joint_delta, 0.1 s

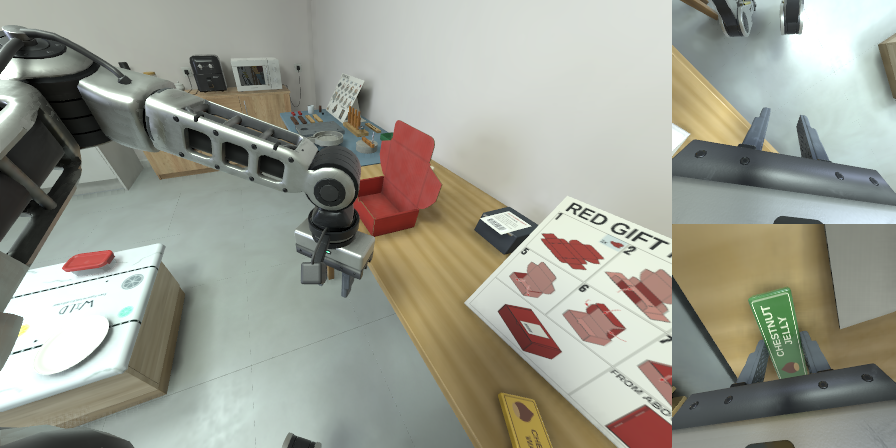R joints 106 102 -132 71 94 -61 26, 232 -679 775, 4 -6 -100, 83 56 0, 44. L joints 110 29 -111 118 101 -72 69, 352 79 922, 0 0 -100, 26 96 0, 38. Torso joints 378. Base. Camera 123 20 1260, 74 18 -64, 24 -97 0

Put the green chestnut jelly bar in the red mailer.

R498516534508482473496490 L500501500501500500501500 B500500500
